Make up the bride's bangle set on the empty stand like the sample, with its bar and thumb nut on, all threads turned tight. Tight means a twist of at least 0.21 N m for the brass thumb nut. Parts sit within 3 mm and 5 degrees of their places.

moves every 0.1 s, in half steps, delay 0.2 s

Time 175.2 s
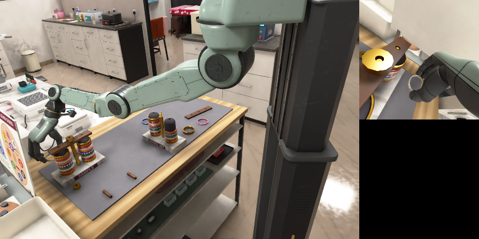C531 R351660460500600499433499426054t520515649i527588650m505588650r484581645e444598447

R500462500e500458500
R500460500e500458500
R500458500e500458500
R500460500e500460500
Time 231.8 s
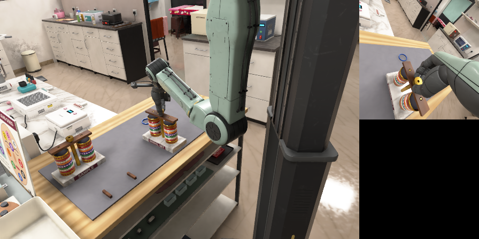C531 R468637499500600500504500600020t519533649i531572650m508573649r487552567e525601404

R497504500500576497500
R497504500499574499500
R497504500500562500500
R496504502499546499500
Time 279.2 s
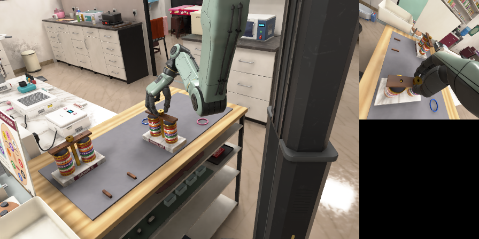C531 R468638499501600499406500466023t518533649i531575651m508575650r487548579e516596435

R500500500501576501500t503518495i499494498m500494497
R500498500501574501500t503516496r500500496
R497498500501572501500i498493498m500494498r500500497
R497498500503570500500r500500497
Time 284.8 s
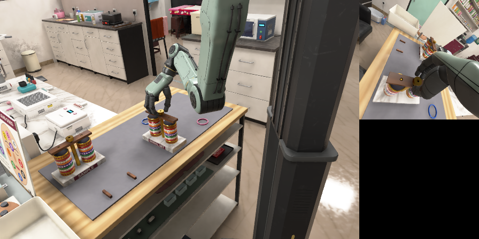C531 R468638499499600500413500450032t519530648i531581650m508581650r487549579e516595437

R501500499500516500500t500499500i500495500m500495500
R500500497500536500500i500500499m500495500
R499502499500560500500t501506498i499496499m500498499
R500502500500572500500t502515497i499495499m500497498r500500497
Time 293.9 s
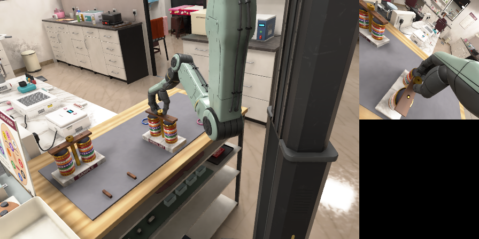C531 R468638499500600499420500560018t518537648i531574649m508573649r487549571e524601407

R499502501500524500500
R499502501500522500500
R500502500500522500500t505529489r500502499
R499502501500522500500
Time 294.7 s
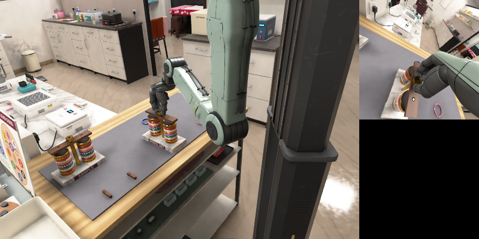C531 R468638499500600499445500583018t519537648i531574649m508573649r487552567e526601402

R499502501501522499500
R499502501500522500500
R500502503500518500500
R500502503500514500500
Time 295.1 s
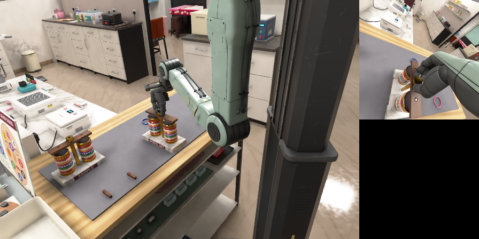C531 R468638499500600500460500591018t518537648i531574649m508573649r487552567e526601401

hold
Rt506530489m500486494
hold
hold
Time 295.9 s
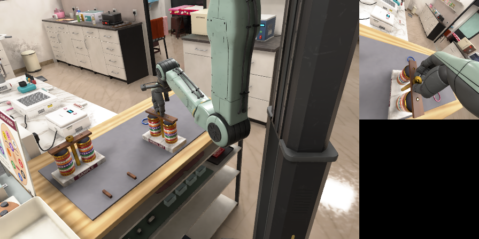C531 R468638499500600499468501595019t520536648i531574650m508573649r487552567e526601401

R499502499500440500500i500501500m501501500
R500502500500438500500t500500499i500501500m501502500
R499502501500438500500t500496499i500505500m500506499r500500501
R499502499500434500500t500495500i500507500m500508500r500498505
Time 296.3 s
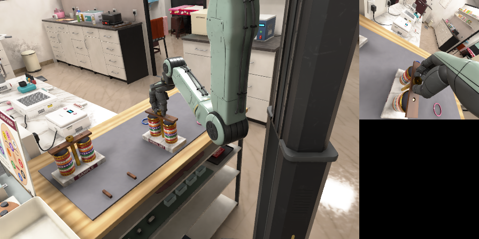C531 R468638499501600500439501579022t519534648i531576650m508574650r487552567e525601403

R500502500500430500500i500507500m500507500r500498506
R501502501499430501500t500497501i499506501m500503501r500499506
R501502501497430500500t500499501r500498508
R500502500499432499500t500503500i499500500m500499500
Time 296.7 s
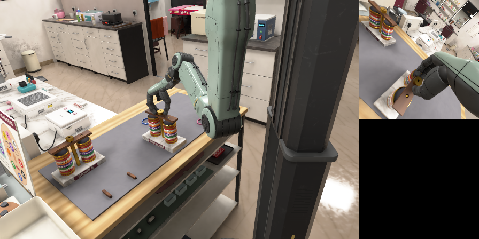C531 R468638499501600501408501540033t519530648i531582649m508582649r487550571e523600411

R499502501499430499500t500509498i500495499m500497499r500499502
R499502501499430499500t500514497i500492498m500495498r500500496
R500500500499436501500t500498500i501499500m500501500r500500501
R500498500499450501500t499496501m500503501
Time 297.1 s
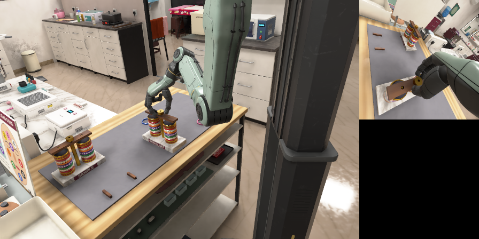C531 R468638499501600501401501488031t520532648i530583650m508581649r487548579e519598426

R497498500499466499500t498494501
Rt499497501m500501501
R500500500t500499500
R501500499500500500500t500501500
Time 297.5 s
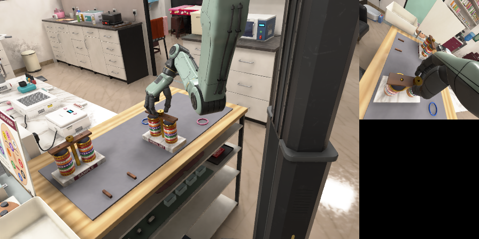C531 R468638499500600501413500451032t520531648i531582650m508582649r487548579e516595437

hold
Rt500503500i500498500m500498500
R500500500499504499500t500506500i500494500m500494500
R501500501497508500500t500509500i500491500m500491500
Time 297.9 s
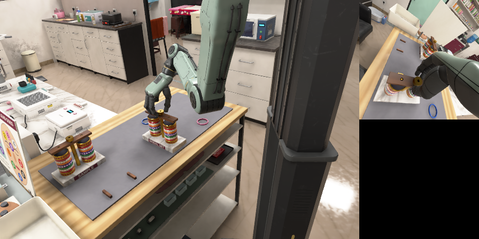C531 R468638499500600501413500450033t519530649i531582650m508582650r487548579e515595437

R501500501499512501500t500504500i500496500m500497500
R500500500500522500500t501505498i499501499m500500499r500500499
R499500499500542500500t502512496i498497498m500498497r500500496
R499500499500556500500t503519494i498493498m500494497
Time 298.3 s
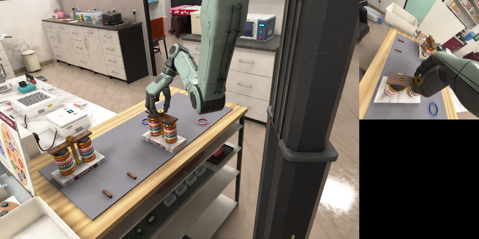C531 R468638499500600500411500455023t519534649i531576650m508576650r487548579e516595437

R500500497500560500500t503518495i499493498r500500496
R499500499501562501500t503519495i499491498m500493498r500500497
R499500499503564500500r500500497
R499498499501562499500r500500497
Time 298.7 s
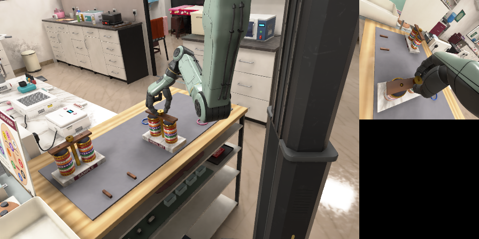C531 R468638500500600499400500491021t519536648i530577649m508576648r487549575e519598426

R499500499500562500500t508519495r500501497
R499500499501562501500t510519494i499490497m499492497r500501497
R497500497501562501500
R497500497501558501500t509519494r500501497
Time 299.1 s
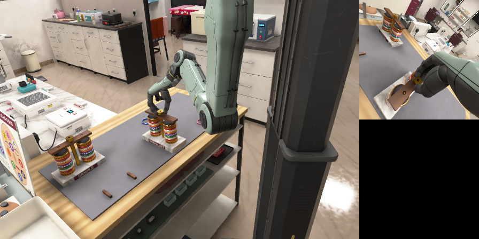C531 R468638500500600499407501537019t515537648i530576649m508575649r487549572e522600413

R496500499501546501500
R496500499501530499500
R496500499501514499500t510519495m500494498r500502499
hold
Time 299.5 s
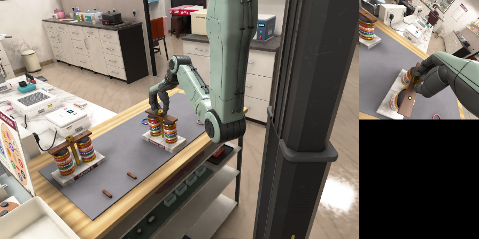C531 R469638499500600500430500571018t515538648i531576649m507574648r487550568e525601404

hold
R493498499500496500500t507512497i498494498m500496499
R490496499499488501500t501502500i500499500m500499500r500499500
R490496499499470501500t500500499i500501500m500501500
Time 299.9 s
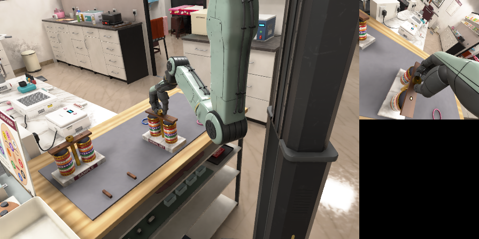C531 R469638499500600500434500575018t515538648i532576649m507573648r487552567e525601403

R493498499501456501500t500500499
R496498499501460501500t501501499i500502500m500501499
R497498500500470500500t501501500i500502500m500502500
R499498501500484500500t501499500i500504500m500505500
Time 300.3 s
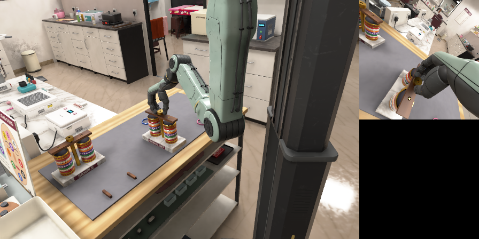C531 R468638499500600500420500560022t514534648i531576649m507574649r487551567e524601406

hold
Rt501500499i500502500
hold
Rt505501500i499500500m501501501r500497513
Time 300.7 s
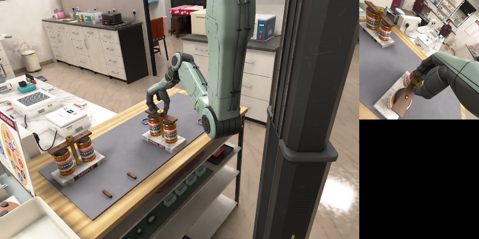C531 R467638499500600500413499549029t515531648i531580649m507578649r487551567e523601409

R503500500499500499500t504499501i499496500m501498501
R506502500m501497501
Rm500496500
R501500499500502500500i500497500m500495500
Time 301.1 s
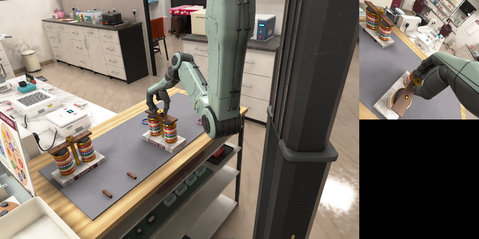C531 R468638499500600500413500549029t519531648i531580649m508580649r487548577e523601410

R500500500i500501500m500495500
Rm500495500
R500500500499502499500t501508498i500497499m500498498r500500499
R501500499500504500500t502519495i499491498m499493496r500500497
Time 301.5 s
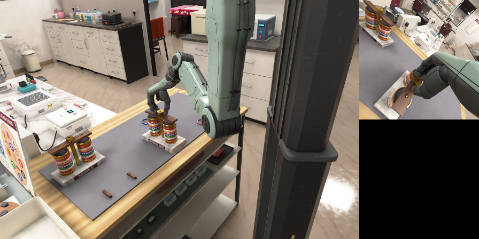C531 R468638499500600500413500550027t519530649i531577650m508575650r487548580e523601409

R501500499500506500500t503529491i498486496m499488494r500500496
R501500499500508500500t502522494i498489497m499490496
R500500500500512500500t502519495r500500496
R500502500500518500500
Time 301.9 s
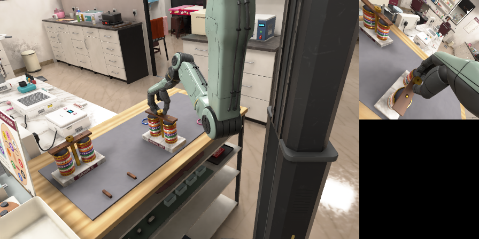C531 R468638499500600499415501552020t519536647i531576649m508573649r487548577e523601409

R500502500500522500500t503519494r500500497
R500502500500524500500t505522493i499488497m500489496r500501497
R500502500500524500500t506526492i498487496m500487495r500501497
R500502500500522500500t507529490i498486495m499486494r500501497
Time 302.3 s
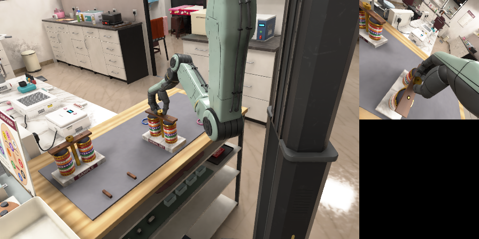C531 R468638499500600499422501562019t517536648i530575649m508573649r487548573e524601407

R500502500500522500500r500501497
R500502500501524499500
R500502500501524499500r500501498
R500502500500524500500
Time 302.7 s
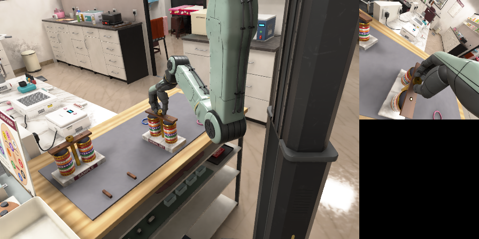C531 R468638499500600499434500575018t517536648i531574649m507573649r487550569e525601404

R500502500500524500500
R501502501500522500500
R501502501500522500500t510529489r500501500
R500502500500524500500
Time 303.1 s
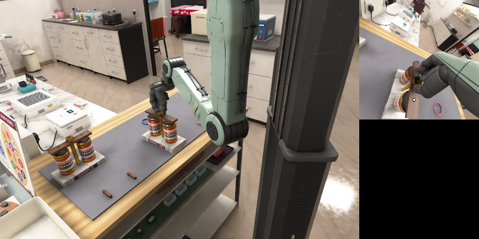C531 R468638499500600499448500585018t516536648i531574649m507573649r487551568e526601402

R500502500500524500500
R501502501500524500500
R501502501500524500500
R499502501500524500500t512529490i497486495
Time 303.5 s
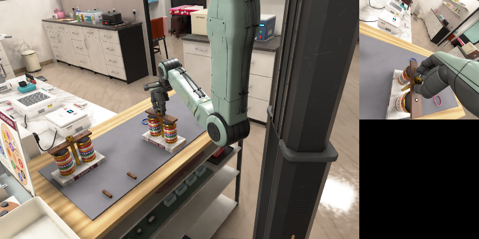C531 R468638499499600500463500593018t515536647i531574649m507573649r487551568e526601401

R499502501499520499500
R499502501499514499500
R499502501500508500500t514528490
hold
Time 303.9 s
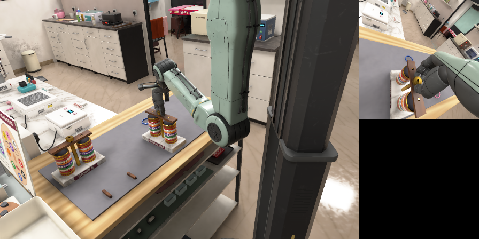C531 R468638499500600499478500598017t515537647i531574649m507572649r487552568e526601402

hold
R494500500501496499500t511522493i497488496m500491496
R493500502501486499500t504507499i499496499m500497499
R493500502500470500500t500499500i500501500m500501500
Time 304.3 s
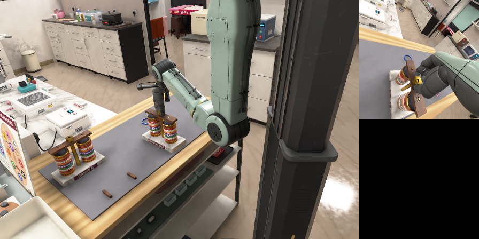C531 R468638499499600500481500598016t515537647i531574649m507571649r487552568e526601402

R493500502500458500500
R494500500500460500500i500501500m500501500
R496500499500470500500t500500499i500501500m500501500
Rt500499500i500503500m500502500
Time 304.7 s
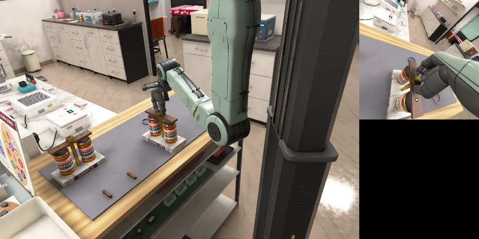C531 R468638499500600500461500592021t515534648i531575649m506573649r487552568e526601402

R499498501500496500500t502496500i500505500m501508500r500499503
Rt504496501m501509500r500497507
R500500500t505497501m501506500r500497508
Rt504502501i499500501m501499501r500498509
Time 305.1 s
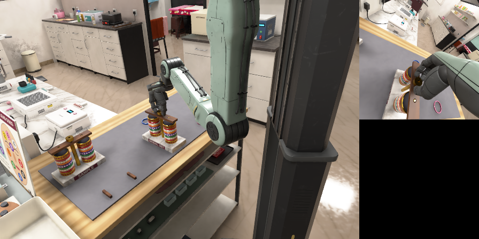C531 R467638499501600500449500586026t515532648i531578649m507576649r487551568e526601402

R503500500t502506501i499497501m501496501
R506500500500500503500t500506500i499496500m500496500
Rt500501500i500494500m500494500
R501500501500502500500i500494500m500494500
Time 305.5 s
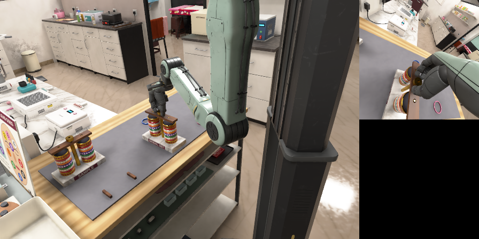C531 R468638499501600500449500586030t520531649i531580650m508580650r487548579e526601402

Ri500498500
R500502500500502500500i500501500m500494500
R501502499500502500500t500502499i500497499m500499499
R501500499500504500500t501515497i499491498m500495498r500501499
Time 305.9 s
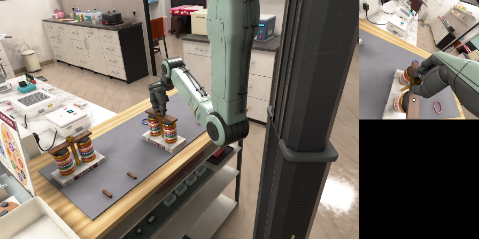C531 R468638500500600500450500586024t520532649i531575651m508574650r487548580e526601402

R501500499500506500500t502525493i498486496m499489495r500500496
R501500499500506500500t502526492i498486495m499488494
R500502500500512500500t503524492r500500496
R500502500500520500500r500500497
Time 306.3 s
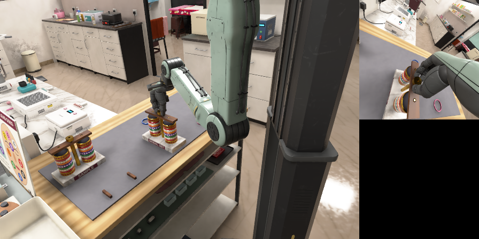C531 R468638500500600500452500588020t519534649i531574650m508572650r487549578e526601401

R500502500500522500500t505525492i497486496m499488495r500500497
R500502500500522500500t506528491i497485495m499486494r500501497
R500502500500524500500t508531489i497484494m499484493r500501497
R501502499500524500500r500501497
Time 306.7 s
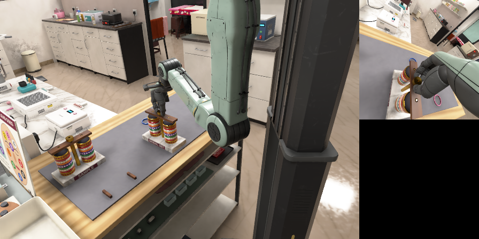C531 R468638499499600500464500593019t516535648i531573650m508572650r487548574e527601401

R501502499499524499500r500501497
R500502500499524499500t512531489
R500502500500524500500
R500502500500524500500t514531489r500502498
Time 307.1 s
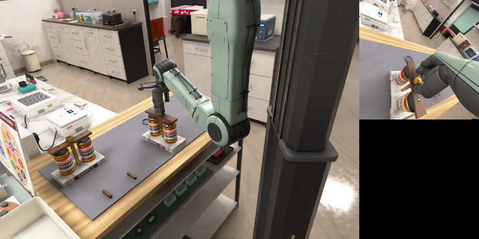C531 R468638499499600500480500598017t514536648i532572650m507572650r487550570e526601402

R500502500499524499500
R499502501499524499500
R501502501500524500500t516531489i495484494
R501502501500524500500
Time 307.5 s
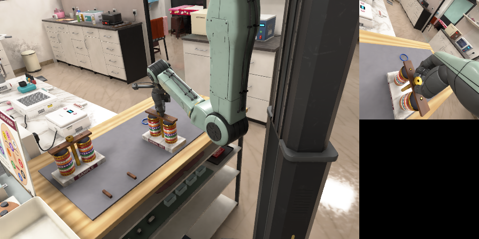C531 R468638499499600500497500600017t513536648i533572650m507572650r487552567e525601403

R500502500499524499500t518531489
R501502501499524499500
R503502500499524499500
R503502500500524500500
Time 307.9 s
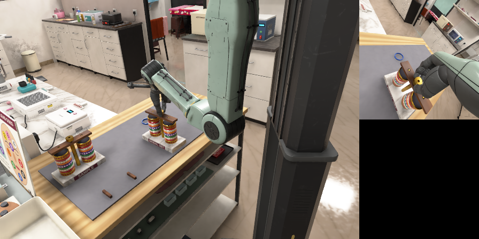C531 R468638499499600500514500599017t517536648i532571649m507572650r487552567e523601405

R503502500500520500500
R503502500499516499500t515532488m500484492
R504502501499510499500
hold
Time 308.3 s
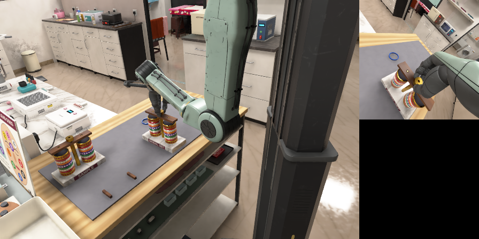C531 R468638499499600501529500596017t516535648i532570649m507573650r487552567e521601408

hold
R506500500499498499500t508517495i498493497m499491496
R506498500499488499500t500499500i500499500m500499500
R506498500499466499500i500501500m500501500
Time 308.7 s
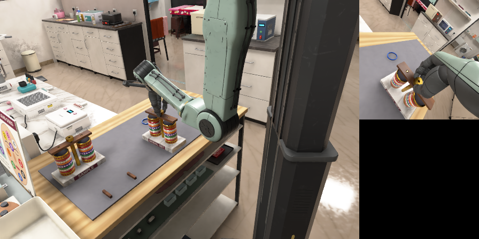C531 R468638499500600500532500595017t517535648i532570649m508573650r487552567e520601408

R506498500500446500500
R504498498500446500500t499500500i499501500m500501500
R503500500500456500500m500501500
R501500501500474500500t500496499i499503499m500506499r500500501
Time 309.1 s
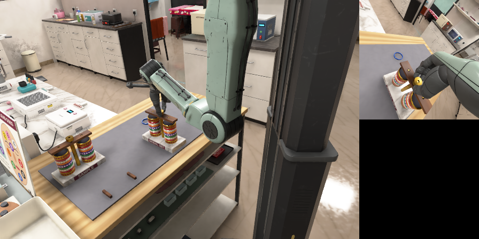C531 R468638499501600500507500600022t517533648i533573650m508574650r487552567e524601405

R500500500501490501500t501495499i499508499m500508499r500498505
Rt502496500i499509499m500506500r500498506
Rt502500501i499506501r500499506
Rt502502501i499501501r500499507
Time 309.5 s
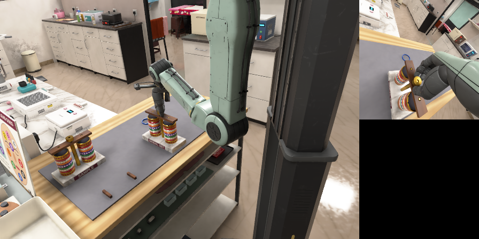C531 R468638499501600500486500599029t517530648i532577649m508579649r487552568e526601402

Rr500499506
Rt501503500m500498500r500498505
R499498499t500506500i500496500m500495500
R499498499499500501500t500505500i500495500
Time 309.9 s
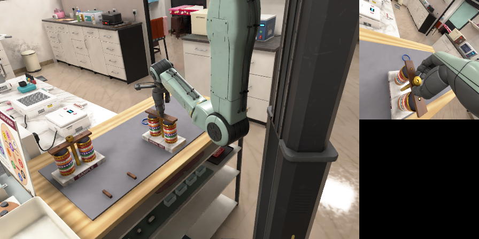C531 R468638499500600500486500599033t519530649i530582650m508582650r487549577e526601402

Rt500505500i500495500m500495500
R500500500500502500500t500499500i500495500m500495500
Ri500495500m500495500
R500500500500502500500t501505499i500498499m500499499
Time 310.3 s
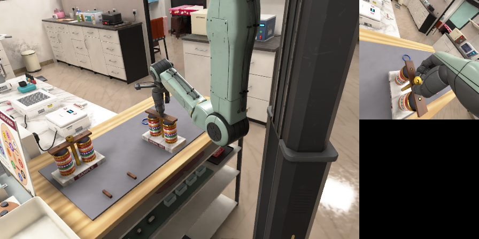C531 R468638499500600500486500599025t519534649i530578650m508577650r487548580e526601402

Rt502519495i499494498m500494497r500501498
R500500497500504500500t503531490i498489496m500489495r500500496
R500500500500506500500t504534488i498485495m499486494
R499500501500510500500t503532488r500500496
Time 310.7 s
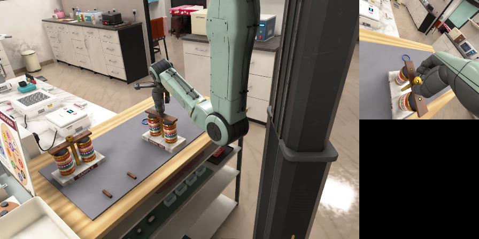C531 R468638499500600500488500599022t519534649i531575650m508575650r487548579e526601402

R499500501500516500500i498484494m499485493r500500497
R500500503500520500500m500486494r500500497
R500502503500522500500t505531488r500501497
R500502503499522499500
